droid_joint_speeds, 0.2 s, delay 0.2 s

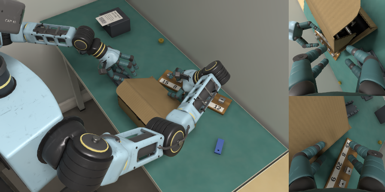R joints 51 8 -17 45 61 -92 -35, 590 -96 895, -7 67 -74, 74 53 41, 53, tips 19 -34 131, 19 35 131, -19 35 131, -19 -35 131. L joints 51 51 -68 114 62 -46 3, 496 56 938, 39 -59 -71, -39 59 -70, 41, tips 19 28 131, 19 -29 130, -19 -28 131, -19 28 131. Torso joints 733. Base. Camera -49 -508 1777, 47 42 -78, 66 -75 -1

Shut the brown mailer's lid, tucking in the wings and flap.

[0.02, -0.01, 0.00, -0.04, 0.00, 0.01, -0.02, 0.51, 0.000, 0.000, 0.000, 0.000, 0.000, 0.000, 0.000, 0.000, 0.000, 0.000, 0.000, 0.000, 0.03, -0.41, -0.10, 0.62, -0.93, -1.12, 1.40, 0.72, 0.000, 0.026, 0.011, 0.000, -0.039, 0.011, 0.000, -0.037, 0.013, 0.000, 0.036, 0.013, 0.001, 0.000, 0.000, 0.00]
